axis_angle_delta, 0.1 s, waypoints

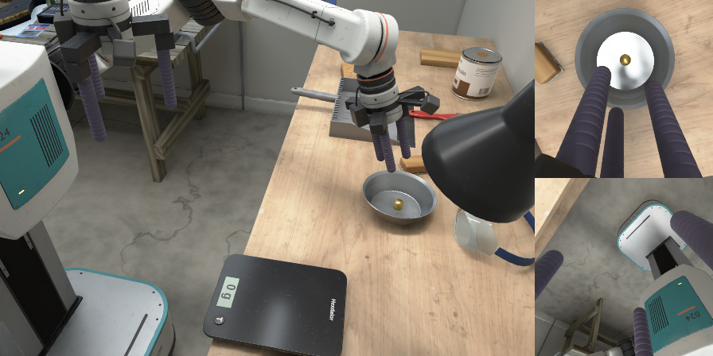R 423 -100 318, 0 0 -100, 0 -100 0, 116. L 829 140 123, 34 -4 -94, -8 -100 2, 40. Camera 743 -582 644, -17 75 -64, 97 23 1

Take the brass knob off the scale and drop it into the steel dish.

right position: 0.0 0.0 0.0; rotation: -0.38 -0.93 -0.04 0.1
left position: -1.1 0.3 2.0; rotation: 0.20 0.94 -0.28 0.6
